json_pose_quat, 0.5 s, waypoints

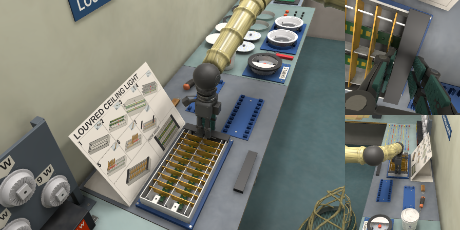R 714 1 63, 0 0 -100, -12 -99 0, 33. Camera 515 742 812, 31 -69 -66, -94 -34 -8
{"arm": {"position": [0.714, 0.001, 0.063], "rotation": [0.002, -0.998, 0.061, -0.001], "gripper": 0.033}}

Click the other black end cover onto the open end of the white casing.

{"arm": {"position": [0.713, 0.002, 0.073], "rotation": [0.002, -0.998, 0.064, -0.003], "gripper": 0.038}}
